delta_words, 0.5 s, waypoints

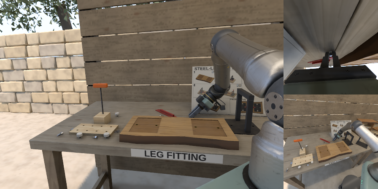R 261 340 931, -71 71 3, -4 0 -100, 12. Camera 355, -1 22 98, 100 4 0

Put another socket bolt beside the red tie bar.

R left 2 up 1 open 18
